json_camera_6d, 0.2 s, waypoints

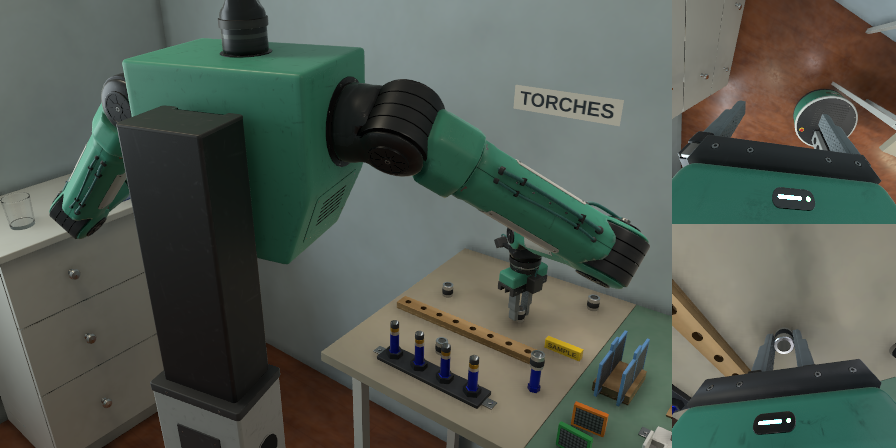R 430 206 1482, 3 89 45, 84 -27 47, 27. L -366 -76 1705, 4 90 44, 89 17 -42, 110. Base. Camera 1661, -4 -90 -44
{"right": {"position": [0.430, 0.206, 1.482], "rotation": [-0.542, -0.359, 0.760, 0.840, -0.268, 0.473], "gripper": 0.027}, "left": {"position": [-0.366, -0.076, 1.705], "rotation": [0.454, -0.405, 0.794, 0.890, 0.170, -0.423], "gripper": 0.110}, "base": [0.000, 0.000, 0.000]}

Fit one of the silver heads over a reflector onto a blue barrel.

{"right": {"position": [0.396, 0.197, 1.463], "rotation": [-0.823, -0.230, 0.519, 0.567, -0.382, 0.730], "gripper": 0.021}, "left": {"position": [-0.366, -0.077, 1.705], "rotation": [0.454, -0.404, 0.794, 0.890, 0.169, -0.423], "gripper": 0.110}, "base": [0.000, 0.000, 0.000]}
